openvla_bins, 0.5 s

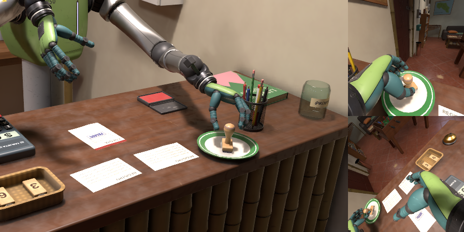R -230 -145 1253, 80 53 29, -22 71 -67, 96, tips 15 -12 123, 21 106 124, 4 106 125, -13 107 122, -28 104 102. L 154 24 1399, 3 96 -29, -96 11 26, 55, tips 15 -12 124, 21 -82 126, 4 -82 125, -13 -78 122, -28 -83 110. Camera 644, 8 -91 -40

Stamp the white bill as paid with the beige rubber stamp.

128 128 128 128 128 128 255 128 128 128 128 128 128 128 128 128 128 128 128 128 128 128 113 73 145 128 128 128 187 128 129 128 128 126 128 128 127 128 128 125 127 128 128 128
